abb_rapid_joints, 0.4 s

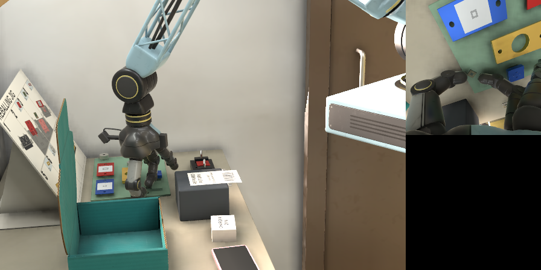R joints -64 51 -22 102 24 33 87, 522 467 11, 4 -7 -100, 52 -85 8, 22, tips 0 -25 158, 30 125 157, 0 20 157, -30 125 157. Torso joints 586. Camera -705 1350 642, 72 -62 -31, -66 -75 -3
MoveAbsJ [-63.8,50.7,-22.3,102.5,23.8,33.0,87.1], vmax, fine, tool0;
g_MoveTo 21.7;
Set_thumb [0.0,-24.6,158.0];
Set_index [30.3,124.8,156.7];
Set_middle [0.0,20.4,157.2];
Set_ring [-30.3,124.5,157.0];
Set_torso [586.1];

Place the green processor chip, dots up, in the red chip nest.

MoveAbsJ [-63.5,50.9,-21.9,102.5,24.1,32.6,86.8], vmax, fine, tool0;
g_MoveTo 16.8;
Set_thumb [0.0,-19.5,158.1];
Set_index [30.3,125.5,156.7];
Set_middle [0.0,17.7,160.4];
Set_ring [-30.3,124.6,156.9];
